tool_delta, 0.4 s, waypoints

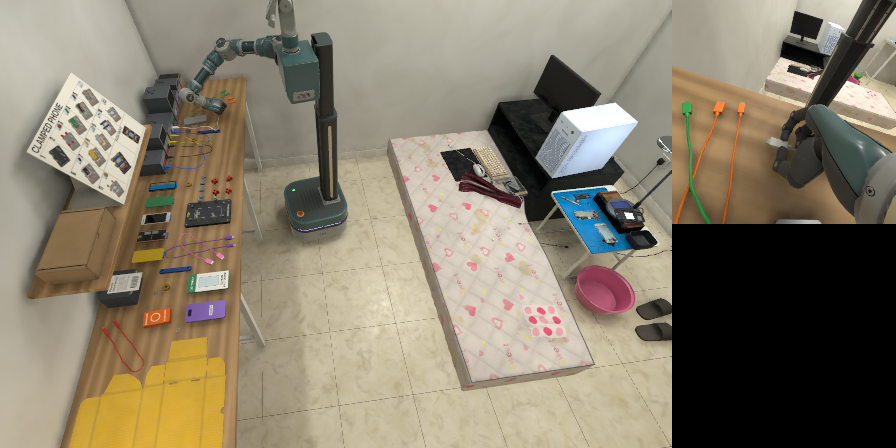R -682 1285 1792, 4 91 41, 100 -7 5, 2, tips 19 34 106, 22 57 109, 6 45 62, -10 43 56, -22 42 51. Base. Camera 1305, -1 80 60, 100 1 0

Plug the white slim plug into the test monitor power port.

R516463461517503460498t501508495i498491495m500500500r500500500l500501500 B500500500
